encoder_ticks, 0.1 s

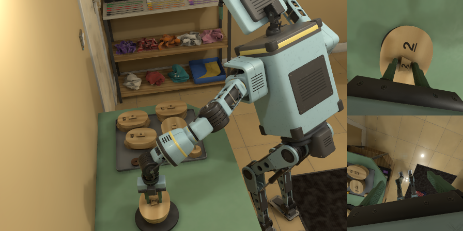R joints 140 19 -77 75 -73 115 -118, 513 -102 462, 0 0 -100, 0 -100 0, 110. L joints 100 122 -112 57 119 -66 -108, -24 831 109, 0 0 -100, -58 -82 0, 39. Torso joints 408. Base. Camera -1004 1352 1395, 66 -44 -61, -60 -79 -8
3639,2263,1170,2896,1223,3352,705,110,3190,3431,770,2698,3400,1301,821,39,408,0,0,2048

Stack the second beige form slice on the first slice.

3639,2263,1170,2896,1223,3352,705,110,3189,3430,770,2698,3400,1301,822,42,408,0,0,2048
